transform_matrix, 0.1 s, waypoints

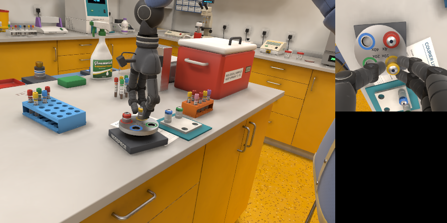R 645 -23 89, -1 0 -100, 81 -58 -1, 19, tips 0 -22 177, 15 20 179, -15 20 178. Base. Camera 298 658 380, 34 -87 -36, -91 -40 10
matrix: 0.584 0.812 -0.010 0.645 0.812 -0.584 -0.004 -0.023 -0.009 -0.005 -1.000 0.089; gripper: 0.019; thumb: 0.000 -0.022 0.177; index: 0.015 0.020 0.179; middle: -0.015 0.020 0.178
base: 0.000 0.000 0.000

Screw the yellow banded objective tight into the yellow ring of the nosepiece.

matrix: 0.619 0.786 -0.011 0.645 0.786 -0.619 -0.003 -0.022 -0.009 -0.007 -1.000 0.087; gripper: 0.000; thumb: 0.000 -0.015 0.177; index: 0.015 0.019 0.179; middle: -0.015 0.018 0.178
base: -0.001 0.000 0.000
